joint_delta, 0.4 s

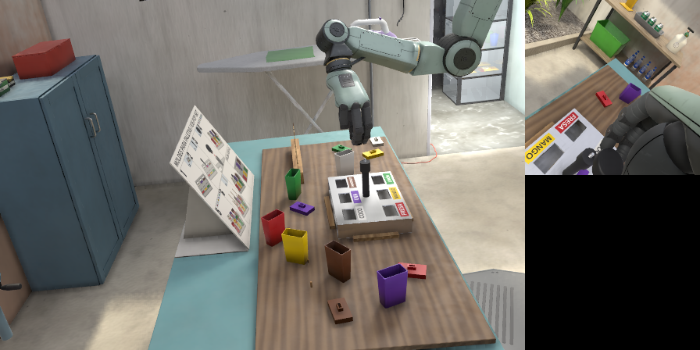R joints -27 15 97 39 -110 -80, 423 310 221, 1 0 -100, -53 85 -1, 29, tips 19 31 148, 31 80 150, 7 79 150, -14 52 68. Torso joints 827. Base. Camera 102 1487 724, 41 -80 -44, -91 -40 -12

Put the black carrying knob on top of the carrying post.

R465484494501519490486t502514497i499491498m500495498r500499501 B500500500
